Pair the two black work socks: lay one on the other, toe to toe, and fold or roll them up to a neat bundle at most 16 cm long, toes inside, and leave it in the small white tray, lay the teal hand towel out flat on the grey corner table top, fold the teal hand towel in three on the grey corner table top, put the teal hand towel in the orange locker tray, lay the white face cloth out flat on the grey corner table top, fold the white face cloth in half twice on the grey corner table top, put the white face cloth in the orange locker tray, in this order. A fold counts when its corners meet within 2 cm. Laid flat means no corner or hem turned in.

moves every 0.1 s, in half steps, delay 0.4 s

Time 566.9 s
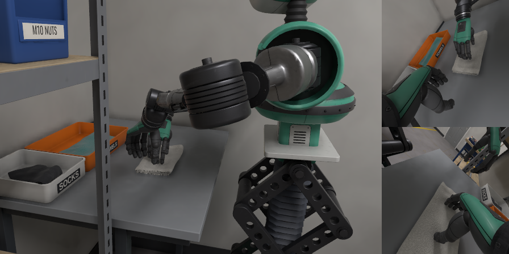C517 R480613523500600499481499402079t515500624i521594625m504595626r487594622l472595607e555557583 L474592468506600504560500420048t515485624i521422626m504422626r488422622l473419609e510523367

R500458502t499501501
R500444504t500501501m500498500 L502498498
R504446508500504500500 L502500500
R507456516498516500500t501500500m500501500e517476525 L504500504500494500500
R511470521496528498500m500501500 L506498510500488500500
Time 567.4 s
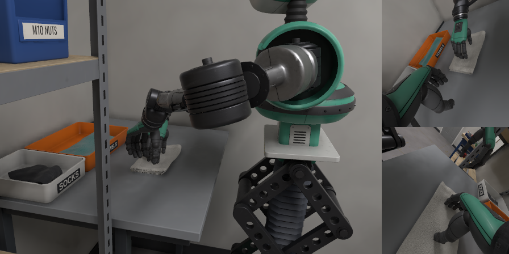C517 R478612523500600500478500402080t515500624i521594625m504594625r487594622l472595607e554557583 L474592468506600504560500420048t515485624i521422626m504422626r488422622l473419609e510523367

R513482527496538498500 L505498514500486500500
R515486529496540498500 L505498514500486500500
R517486533496540498500 L505500514502484498500
R519488533496538498500 L505500514502484498500
R519488533496538498500 L505500514500486500500e485498513
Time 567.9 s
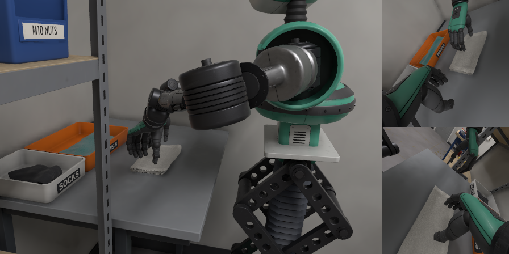C517 R479600527500600498465499406078t515500625i521593625m504594625r487594622l472595607e560551589 L475592469506600504564500423048t515485624i521422626m504422626r488422622l473419609e509524368

R519488533496540498500 L505498514500486500500e485500515
R519490531496540498500 L505498514500486500500
R521492529496538498500 L505502514502484500500
R519494525496538500500 L507502516502484502500
R519494521496540502500 L511502523504482502500
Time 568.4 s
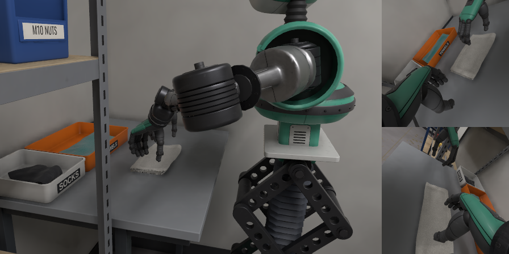C517 R484597535501600495435497424078t515500625i521593625m504594625r487594622l472595607e572545596 L476592472506600506573499432048t515485624i521422626m504422626r488422622l473419609e506525371

R517496517496540502500 L513504527504482504500
R517498517496538502500 L515504527504482504500
R517498517496538502500 L513504527504482504500
R519498517498540504500 L513504527504480504500
R519500515498540504500 L513504527504480504500
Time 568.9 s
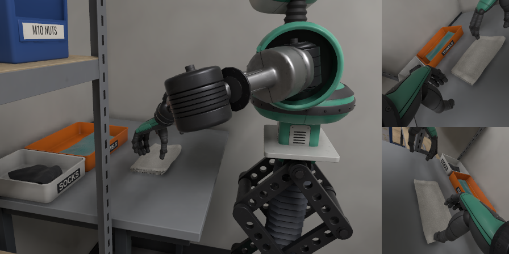C517 R488595540499600492414495448078t515500625i521593625m504594625r487594622l472595607e581539599 L478592476505600508581501442048t515485624i521422626m504422626r488422622l473419609e504527374

R519500515496540502500 L515504525504480504500
R519500515496540502500 L513504525504482504500
R519500515496540504500 L513504527504482504500e480516541
R519500513496540504500 L513504527504482504500
R517500513498536502500 L513504525502482504500
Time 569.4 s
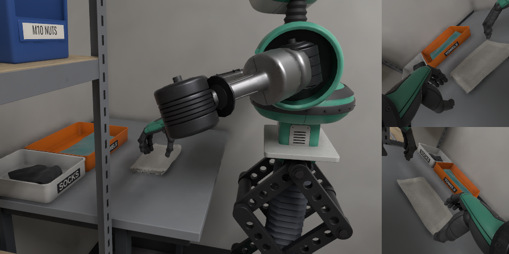C517 R492595544493599490402492481078t515500625i521593625m504594625r487594622l472595607e588532601 L481594483500599512590505457048t515485624i521422626m504422626r488422622l473419609e499533382

R512498509498524500500 L509502516502488502500
R504500504500510500500
hold
R500500498
R500504498t500501500i500497500m500497500r500498500l500498501 L502506502
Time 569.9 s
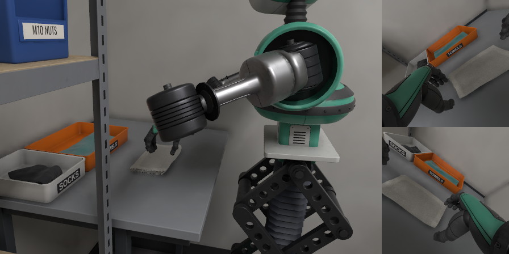C517 R497595548488599490402489515078t515500625i521593625m504594625r487594622l472595607e592529601 L484595490494599514596510472048t515485624i521422626m504422626r488422622l473419609e495538392

R496530492t500507500i500491500m500492500r500492500l500493502 L507532512500500502500
R495558488500500502500t500511500i500488500m500488500r500489500l500489502 L511560523
R495564488t500510500i500489500m500488500r500489500l500492501 L511568523500500502500
R496552492t500509500i500495500m500495500r500495500l500495500e492534490 L507556516e503526522
R498538496t500502500i500497500m500497500r500496500l500496500 L504542506e503514512
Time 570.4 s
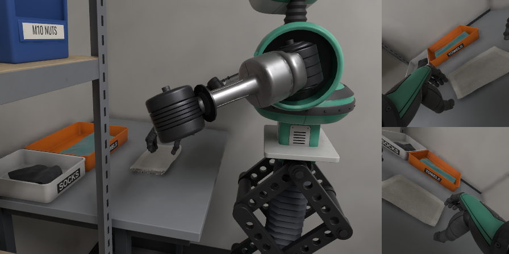C517 R497596548487599490402489519076t515501625i521591625m504592625r487593622l472594607e591531601 L485596491493599515596510474048t515485624i521422626m504422626r488422622l473419609e494540395

R498532498t500502500 L502532502
R500530498t500502500i500497500m500498500l500499500 L502530500
R502528498t500511498i500493499m500496499 L502526500
R502516500t500502500i500499500m500499500r500498500l500498500 L500516500
Rt500498500i500503500m500501500r500499500l501500500
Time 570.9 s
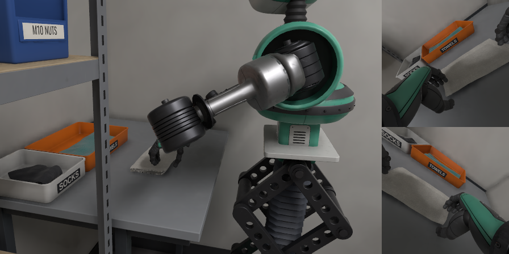C517 R496608546486599490403488519051t515513625i521579625m504580626r487581622l473582609e590539599 L487609495492599514596511474048t515485624i521422626m504422626r488422622l473419609e495546400

R500500500l500501500
Rm500502500l500501500
hold
R500502500 L500500500
R500504500
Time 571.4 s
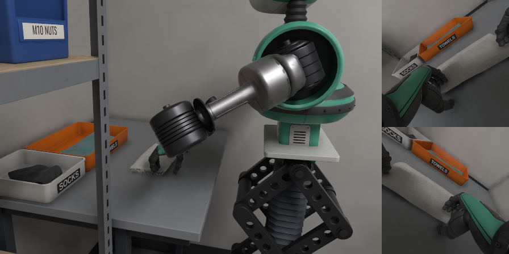C517 R496613546486599490403488519044t515517624i521576625m504577625r487578622l473580609e590542597 L487614495492599515596511474048t515485624i521422626m504422626r488422622l473419609e496548400

R500504500
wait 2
R496504502500500502500t500505500i500495500m500496500r500495500l500495500 L498500502500500502500t500494500i500505500m500505500r500505500l500504500
R494504502502500504500m500495500 L494502502502500504500
R494504502502500504500i500496500r500494500l500495500 L494502502502500504500t500495500i500506500m500506500r500505500l500504500
R494504502500500504500t500504500i500496500m500495500r500494500l500495500 L494502502502500504500t500496500i500506500m500506500r500505500l500504500
R494504502500500506500t500504500i500496500m500495500r500494500l500495500 L494500502500500504500t500496500i500506500m500506500r500505500l500504500
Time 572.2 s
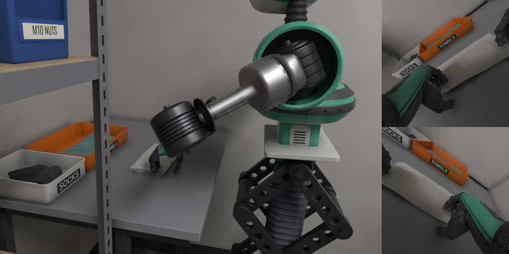C517 R496614546486599490403488519048t515515624i521578625m504579625r487578622l473581609e590543597 L487614495492599515596512474048t515485624i521422626m504422626r488422622l473420609e496549400

R494504502502500506500t500504500i500496500m500496500r500494500l500495500 L494500502500500504500i500506500m500506500r500505500l500504500
R494506502502500506500t500504500i500496500m500496500r500494500l500495500 L494500502502500506500t500496500i500506500m500506500r500505500l500504500
R492506504502500508500t500504500i500496500m500496500r500494500l500495500 L494500502502500508500t500496500i500506500m500506500r500505500l500504500
R494506504502500510500t500504500i500496500m500496500r500494500l500495500 L494500502502500508500t500496500i500506500m500506500r500505500l500505500
R494506502502500510500t500504500i500496500m500496500r500494500l500495500 L492500502504500510500t500496500i500506500m500506500r500505500l500505500
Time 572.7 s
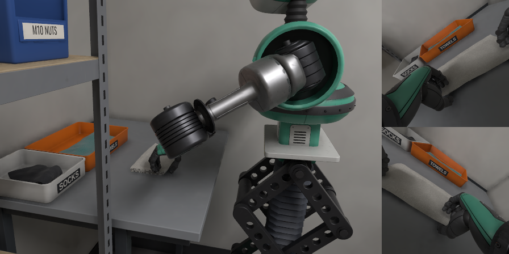C517 R494613546482598491403484519034t515521624i521570625m504570625r487567622l473571609e590543597 L485614496488598516595516474029t515476624i521433626m504432626r488431622l473427609e496549400

R494506502503500512500t500504500i500496500m500496500r500494500l500495500 L492502502503500512500t500496500i500507500m500506500r500505500l500505500
R494506504503500514500t500504500i500496500m500496500r500494499l500495500 L494502500503500514500t500495500i500507499m500506499r500505500l500506500
R494508502503500518500t500504500i500496500m500496500r500494499l500495500 L496502502505500516500t500495500i500507499m500506499r500505500l500506500e500504506
R496508502503500520500t499504500i500496500m500496500r500494500l500495500 L496502502505500518500t500495500i500506500m500506500r500505500l500506500
R498506500503500514500t499503500i500495500m500496500r500495500l500495500 L496500502503500512500t499494500i500505500m500505500r500505500l500506500
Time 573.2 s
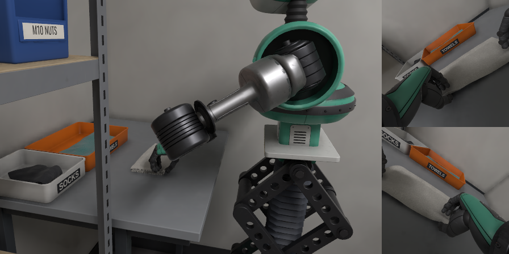C517 R493613547474596493405476518022t515527624i521564625m504564625r487558622l472563609e591545596 L483614496480596518594524475013t515471624i521443626m504442626r488440622l473435609e497550401

Rt499502501i500495500m500495500r500495500l500495500 Lt499493500i500505499m500506500r500505500l500506500
Rt499502501i500495500m500495500l500495500 L500502500t499492499m500507499r500505500l500506500
Rt499503501i500495500m500495500l500495500 L500502500500500500500t500487496i500507497m501505497r500506500l500506500
Rt499505500i500494500m500494500l500496500 Lt502472489i498515493m501509495
R500506502t499506500i500493499m500493499 Lt504461481i497522489m501512493
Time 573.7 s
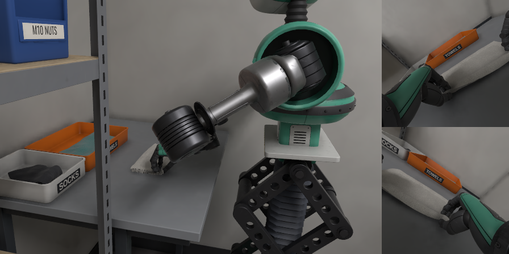C517 R491614547463593495408464518010t516534624i521558625m504559625r487550622l472555609e593546595 L482614497469593521590535476004t516468626i521449626m504447626r488447622l472444610e497551402

Rt499503499i500492498m500492498 Lt504459479i495523489m501512494
Rt500512496i499491497m500494497
Rt501527490i498484494m501491495 Li496524488
Rt504539481i497478490m501488493
R500504502t504542478i497476489m501487493 L498498500
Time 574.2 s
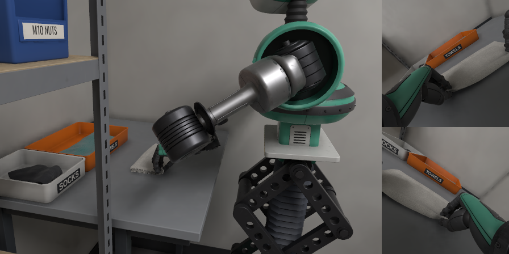C517 R491613547462593495408464518004t516535626i521553627m504555627r487547622l472549609e593547595 L482614496469593521590536476000t517464625i523449626m503452625r488453622l472451610e497552402

R496482502 L496478500
R494458504 L494454502
R490442504 L490440502
R486438503 L486436501e486470493
R474432505498500498500t503534484i497481491m502492496 L472430507498500498500e482460495
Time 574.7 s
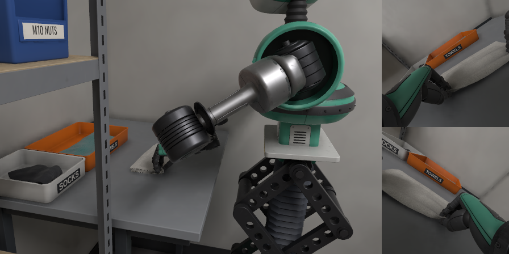C517 R491613547463593495408464518000t516536625i522551626m502552626r487547622l472549609e593547595 L482614496469593521590535476000t516463625i522449626m505452626r488453622l472451610e497551401

R455426510498502494500t501527489i498485494m502494497 L453426510498500494500e482454495
R441424513498500492500t501522492i498487495m502495498 L435426513498500492500e484452495
R433430513498500490500 L425430513498500490500e484454497
R427432515498500490500 L421432516498500490500e484456503
R425440517498500492500t501522492 L419438516498500492500e486460507
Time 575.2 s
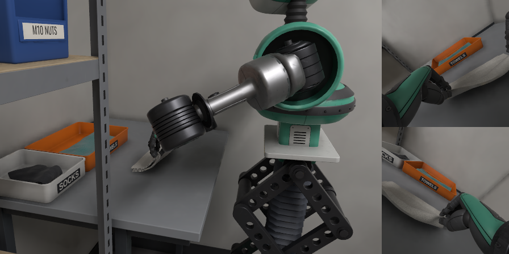C517 R486596549464593495408466518000t517537625i524552626m503551625r487547622l472549609e590539598 L476596498471594520591534475000t516463625i522449626m505452626r488453622l472451610e494543399

R421456516498500500500 L415456518500500500500e489472514
R417478518502500508500 L413476518502500508500e493488516
R415496518503500516500t502526490i497485494m501494497 L413496518503500514500e495500518
R419506518503500516500t502530487i497483492m501493496 L419504516505500516500e495506522
R449508512501500512500t504533485i498480491m501492496 L448508510503500512500
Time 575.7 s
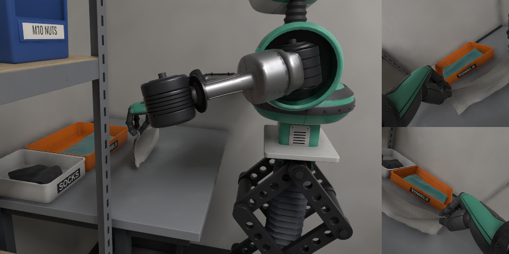C517 R470582552471595494406472518000t516537625i522552626m504550625r487547622l472549609e580543598 L458581501477596519593527475000t516463625i522449626m505452626r488453622l472451610e491534400

R480504505t505536482i499478490m500491495
Rt504538480i497476489m500489495
Rt503532485i497480491m501491495
Rt502524490i498484493m502494497
Rt502522492i499486495m501495498
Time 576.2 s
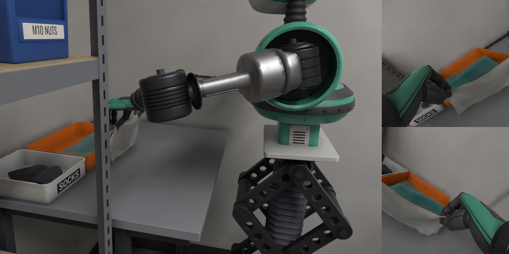C517 R451581556462592495409463518000t516538625i522552626m504551625r487547622l472549609e569550592 L440581506468593521590536475000t516463625i522449626m505452626r488453622l472451610e489533404

hold
L500502500
Rm501494497
Ri496485494
hold
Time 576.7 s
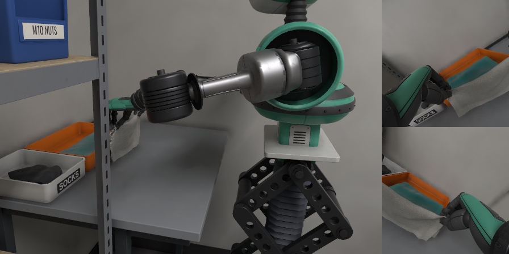C517 R451581556461592495409462518000t515538625i522553626m503550626r487547622l472549609e569551592 L440581505468592521590537476000t516463625i522449626m505452626r488453622l472451610e489533404

hold
Rm501494497
hold
hold
hold
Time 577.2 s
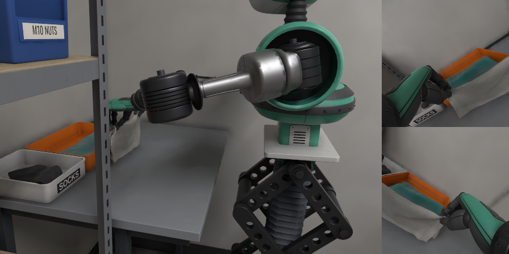C517 R452581556461592495409462518000t514538625i520552626m503550626r487547622l472549609e569551592 L440581505468592521590537476000t516463625i522449626m505452626r488453622l472451610e489533404

hold
hold
hold
hold
hold
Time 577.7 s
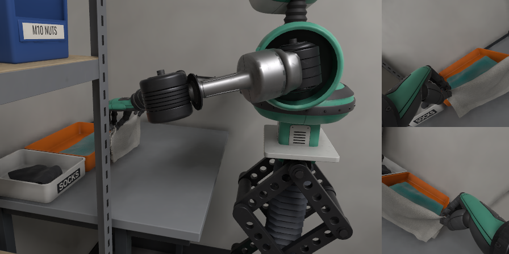C517 R452581556461592495409462518000t514538625i520552626m503550626r487547622l472549609e569551592 L440581505468592521590537476000t516463625i522449626m505452626r488453622l472451610e489533404

hold
hold
R506496498500500498500 L506498498
R540486492498500492500 L540486492498500492500
R577474482497500484500 L579476484497500482500
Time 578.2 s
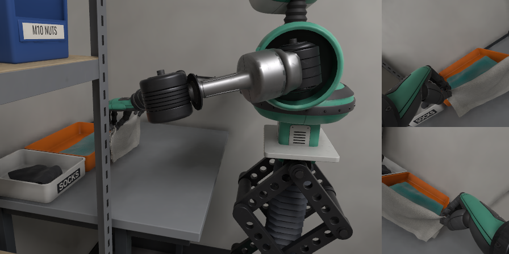C517 R452581556461592495409462518000t514538625i520552626m503550626r487547622l472549609e569551592 L440581505468592521590537476000t516463625i522449626m505452626r488453622l472451610e489533404

R599472475495500476500t503524491i499484494m501493497e541446530 L601472481493500476500e501480478
R605478473493500472500t504528488i499482492m501492496 L605478477491500474500e501478484
R605488475493500468500t505531486i500480492m501491496 L605486479491500470500e501484488
R603496477494500464500t505535483i500479490m502491495 L603494477492500466500e502494490
R601500477494498462500t505539480i497478489m502489494 L603500477490500463500e500496496
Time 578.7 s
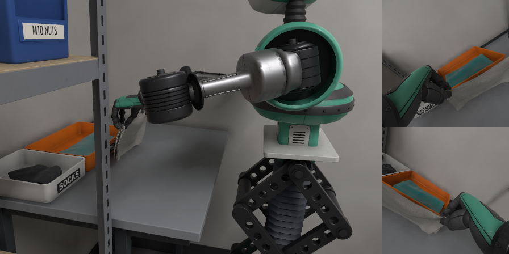C517 R462578554468594494407469518000t514538625i520552626m503550626r487547622l472549609e573547595 L450578503475595520592529475000t516463625i522449626m505452626r488453622l472451610e490532402

R599500477492498464500t505542478i496476488 L601502479490502463500e500498498
R585510478493500468500m500488494 L587512482491502468500e502506502
R561520485495500474500t505541478 L561522487491500474500e500508502
R518538495497500482500 L516536495495500484500
R478548505m501488493 L476546505
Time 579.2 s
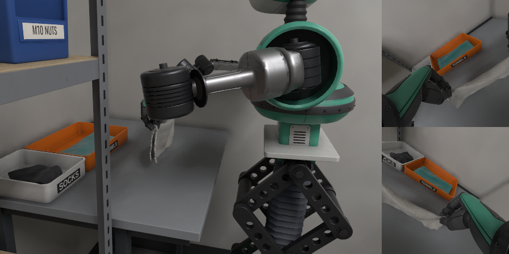C517 R489576547495599489402498519000t515538625i521552626m505550626r487547622l472549609e582534600 L478576497501599513597502474000t516463625i522450626m505452626r488453622l472451610e490529399

R451550510t504534483i496479490m501490494 L449550512
R441546513500498502500t502526489i497483493m502492496 L441548513500500502500
R437546513500500504500t502525490m502493497 L437544513
R437544515502500504500t503529488i498481492m500492496 L437544513502500504500
R435546515502500504500t504533485i500478491m500491495 L433544513502500504500e499510516
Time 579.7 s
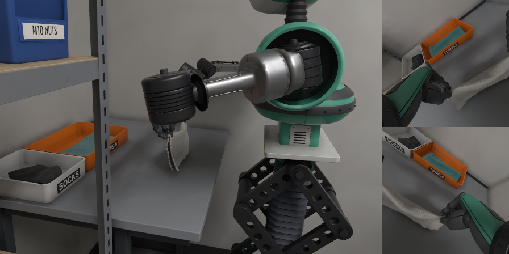C517 R496584545511598486403514519000t515539625i523552626m502550626r487547622l472549609e583533601 L485584495516598508596486474000t516464625i522450626m505452626r488453622l472451610e490532399

R431548515t505536482i499476489m501490494 L431548515e497510520
R433552515t505539479i498475488m501489494 L433552515
R437556513t505541477i497474487m501488493 L437556513
R447550514 L445552512
R455544510t505540478m503489494 L453546510
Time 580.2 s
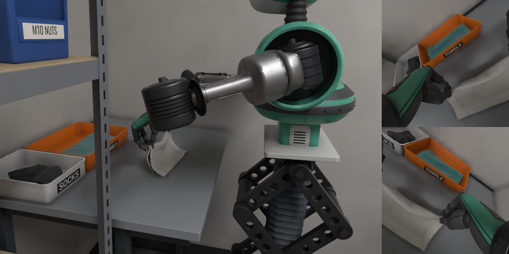C517 R478597550509599486402512519000t515538625i521552626m504550626r487547622l472549609e572547594 L467597500514599508596488474000t516464625i522450626m505452626r488453622l472451610e490536403

R457534510i496474487 L460538508
R458526508 L459528510
R457516510 L457518510
R460508508 L459510510e497498524
R474504507t503534483i496478490m503492495 L474504505e497494516
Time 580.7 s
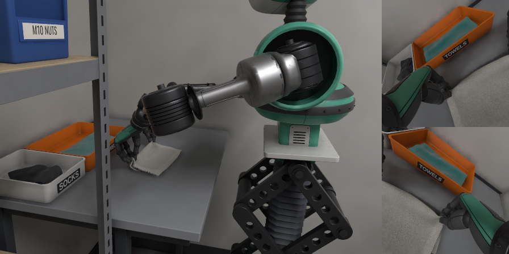C517 R465609553509599486402511519000t516539625i522553626m502549626r487547622l472549609e564554589 L454609502514599508596488474000t516464625i522450626m505452626r488453622l472451610e490541409

Rt502526489i497482493m503494497 L490500502
Rt501522492i497485494m502495497
hold
hold
hold
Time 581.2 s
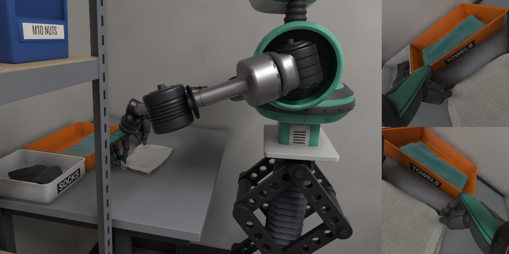C517 R456612555508599486402511519000t516539625i523553626m503549626r487547622l472549609e557556584 L445612504514599509596489474000t516463625i522450626m505452626r488453622l472451610e490541414

Rt501519493i499488496m500497498r500502500l500502500 Lt503465482i497520490m499507495r499497500l499498500
Rt500503497i501504501m500510500r500508500l498512501 L500500500t500486493i499500499m499493499r499489501l498488501
R498498500t500485499i500517500m500525502r498527502l499523501 Lt499511499i499482500m499480500r499479501l500480501
Rt500480499i500522500m500524500r499527500l501524500 Lt499521500i499478499m500476501r500478500l501478500
Rt500480500i499519499m500516499r501518499 Lt499524501i499481499m500483500r501486499l501486499
Rt500490499i500510498l501508499 Lt500512500i500489499m500490499r501491499l501492499
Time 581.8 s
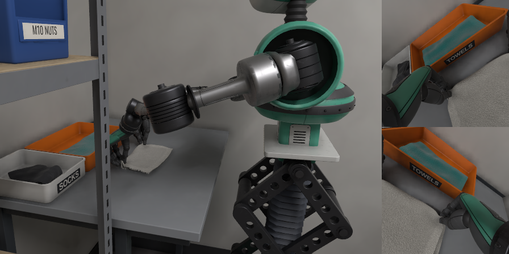C517 R456612555508599486402511519000t515538626i521553626m504549626r487548622l472549609e557556584 L445612505514599509596489474000t516463625i522449626m505452625r487453622l472450610e490541414

Rt500497500 Lt500503500i500496500m500496500r501494499l501495499
R502500500i500501499 Lr500496500
hold
hold
L498500500
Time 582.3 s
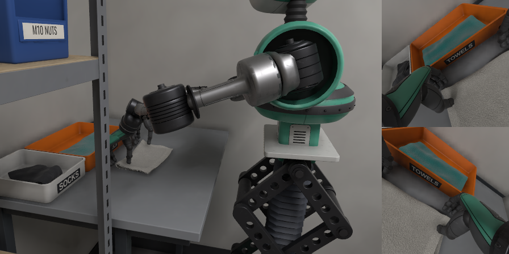C517 R456612555508599486402511519043t515517624i521576625m504576626r488576622l472578610e557556584 L445612505514599509596489474044t515483624i521424625m504425625r488426622l472424610e490541414

R498498500
L498498500
hold
R498500500 L498498500
L498500502
R498500500 L498500502
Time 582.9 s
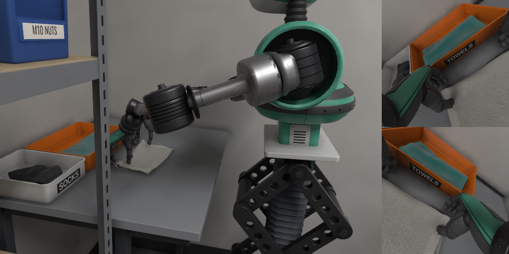C517 R456612555508599486402511519044t515517625i521576625m504576626r488577622l472578610e557556584 L445613505514599509596489474044t515483624i521424625m504424625r487423622l473422609e490541415

R498498500 L498500500
R498490500 L498490500
R498478500 L498476500
R502460502500498502500 L502458498500502502500
R510444500500492502500 L510442494500508502500
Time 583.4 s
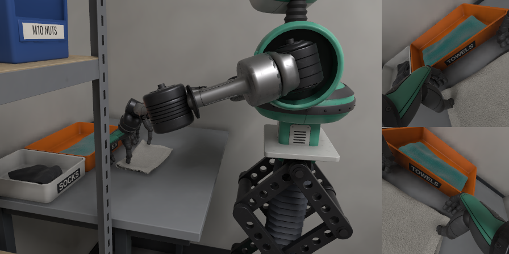C517 R456612555508599486402511519044t515517625i521576625m504576626r488577622l472578610e556556584 L444612505514599509596489474044t515483624i521424625m504424625r487423622l473422609e490541415

R518442499502482504500 L516440491500518504500
R522458499504472506500 L521456489500528506500
R524474497502464506500 L525472485502536506500e502480458
R528480497502460506500 L529480483502540506500
R530482497502460508500 L529482483502540508500
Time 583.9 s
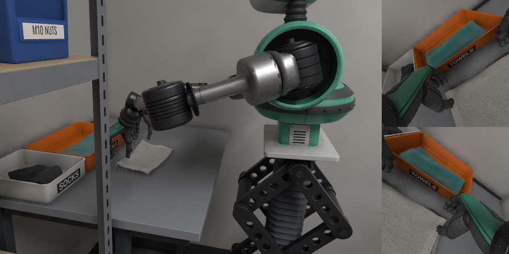C517 R456605555507599486402510517044t515517625i521576625m504576626r488577622l472578610e557554586 L445605504513599508595490472044t515483624i521424625m504424625r487423622l473422609e489539413

R530484497504460508500 L531484483500540508500
R532486497502460506500 L533486483500540506500
R532488497502460506500 L533488483500540506500
R532490495502460506500 L531490485500540506500
R532492495502460504500 L531494487500542504500
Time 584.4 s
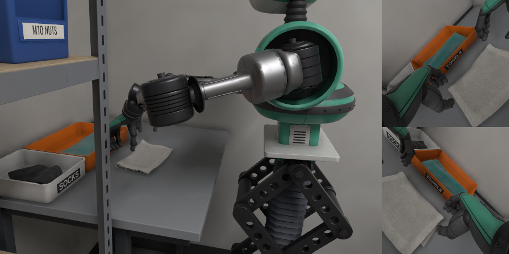C517 R462597554505599491401504487044t515517625i521576625m504576626r488577622l472578610e563549591 L451597501509599506583496445044t515483624i521424625m504424625r487423622l473422609e490534402

R532496495500460504500 L531496487500542502500e505484478
R532498495500458504500e512486509 L531498487498540502500
R530500495502458504500 L531498489498540502500
R530498497502460504500 L531498489498540502500
R534502494502460502500 L531500487500540502500
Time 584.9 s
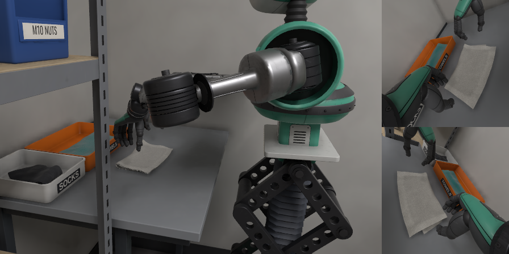C517 R471594553502600495411499454044t515517625i521576625m504576626r488577622l472578610e570545595 L459594497504600503558500419044t515483624i521424625m504424625r487423622l473422609e492532394

R534500494502460502500 L533500487500540504500
R532500495500460502500 L533500487498542504500
R532500495500460504500 L533500489498542502500
R526500497500468502500 L524500491498532502500
L512502495500516500500
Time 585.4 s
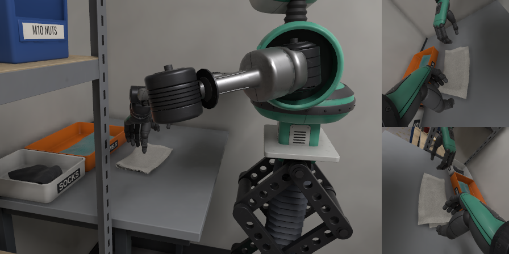C517 R479594552500600496434497425044t515517625i521576625m504576626r488577622l472578610e573543596 L467594494503600501527500404044t515483624i521424625m504424625r487423622l473422609e494529390

R502500500500496500500
hold
hold
R501520484502488502500t500504500i500496501m500496500r500496500l500496500 L502520510500516502500t500499500i500501500m500501500r500504500l500504500
R499538470502478504500t500510498i500496500m500497499 L503542522500530506500t500489498i500505499m500503499
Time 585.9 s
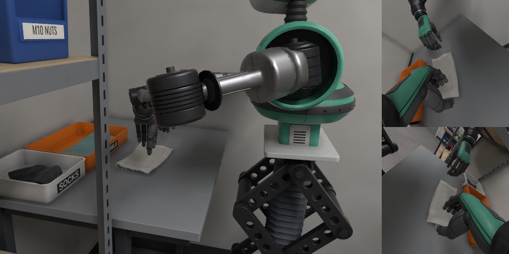C517 R485594551498600496457496410044t515517625i521576625m504576626r488577622l472578610e574543597 L473594491500600500498500400044t515483624i521424625m504424625r487423622l473422609e495530388

R498550462502472504500t500503500i500499500m500498500r500498500l501500500 L505556528500538506500t500497500i500502500m500502500r500502500l500502500
R496550466502474506500t500506499i500496499m500497499r500499500l500499500 L503554524500536506500t500493499i500503500m500502500r500501500e488526541
R499550472502480504500t501515497i500491498m500495499 L501552518500528504500t501483496i500510498m500506499e492524536
R501550480502488504500t500498500i500500501m500499500 L501550512500518504500t500498500i500501500m500501500e497524528
R500548490502494502500i500504501m500502501 L502550506t500507502e501524518
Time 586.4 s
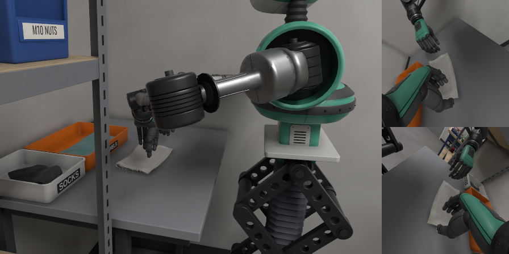C517 R485598548497600497464496407037t515521624i521573626m504574625r488573622l472575610e572546595 L473598493499600500488500401040t515480624i521426625m504425625r487426622l473425609e494532391

R502546496 L502546502e503522512
R502530498i500501500 L500530500502500500500e504514506
L500510500t500502500
Rt500499501 Lt499502500r500499500
Rt500499501
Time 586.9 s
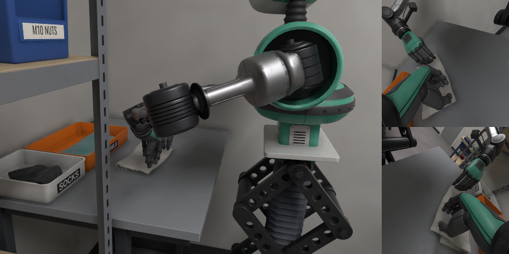C517 R484611543494600498479497402031t515525624i521571626m504571625r488573622l472575610e567552591 L473612497495600500467499405029t515473623i521429625m504428625r487427622l473425609e492539400

Rt500501501i500497500m500497500r500497500l501498500 Lt500498500i501501501m500501501r500503500l500503500
R498506498t500504500i500495500m500495500r500495500l501496500 L500506500t500496500i500503501m500504501r500505500l500505500
R498508496t500505500i500495500m500495500r500495500l500495500 L502506504i500504500r500505500
R498508494t500506500i500494500m500495500r500495500l500496500 L502508504t500496500i500506500m500505500r500505500l500505500
Ri500494500m500495500r500495500l500495500 L500508504t500496500i500506500m500505500r500505500l500505500
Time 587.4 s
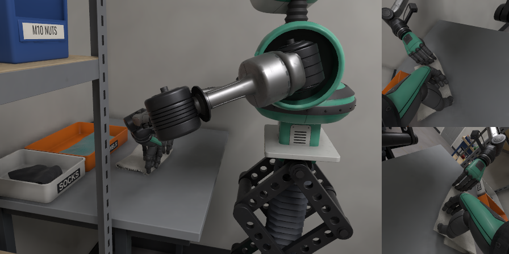C517 R485614542494600498479497402034t515522624i521571625m504572625r488572622l472574610e567553590 L474615498495600502467500405033t515477624i521429625m504429625r488428622l473425609e493540400

R498508496t501505500i500494500m500495500r500495500l500495500 L500508502t500496500i500506500m500505500r500505500l500505500
R498508496t501506500i500493500m500495500r500495500l500494500 L500508502t500496500i500507499m500505500r500505500l500505500
R498508496t501506500i500493500m500494500r500495500l500494500 L500508500t500495500i500507499m500505500r500505500l500505500
R500508498t501506500i500492499m500494500r500495500l500494500 L500508500t500495500i500506500m500505500r500506500l500505500
R500508498t501506500i500491499m500494500r500495500l500494500 L500508500t501494500i500505500m500505500r500506500l500505500
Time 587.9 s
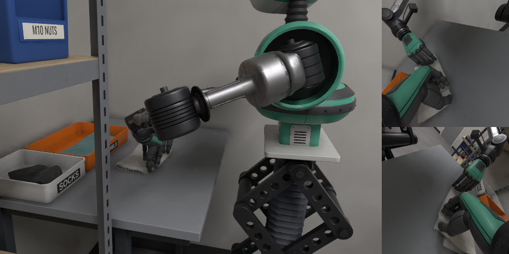C517 R484614541494600498479497402022t514527625i521564626m504564626r488564622l472566610e567554590 L474615499495600502467500406021t515472624i521436626m504436625r487436622l473434609e492541401

R500508498t500506500i500491499m500494500r500495500l500494500 L500508502t501494500i500506500m501506500r500506499l500505500
R500508496t500506500i500492499m500493499r500495500l500494500 L500508500t501493500i500507500m501506500r500507499l500505500
R500508498t500506499i500491498m500493499r500494500l500494500 L500508500t500493499i500507499m500506499r500506499l500505500
R500508498t501502499i500497499m500493499r500494500l500494499 L500508500t500492499i500508498m500507499r500505500l500505500
R500510498t501505499i499495499m501498499r500494500 L500508500t500496499i500504499m500507499r500505500l500505500
